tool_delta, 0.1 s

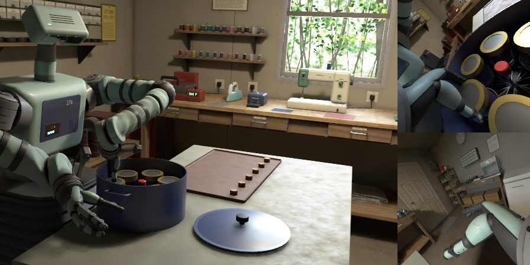R -158 364 778, 93 34 -16, -17 0 -98, 81, tips 13 -10 103, 20 86 105, 5 88 105. L -247 453 1257, 0 100 0, 26 0 -97, 75, tips 12 5 105, 20 -82 107, 5 -84 106. Base. Camera 571, 1 23 97, 100 -5 0

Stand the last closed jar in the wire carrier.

R500500500t500499500i500502500m500500500 L515507470500500510501t500502499i500494498m500508499 B500500500
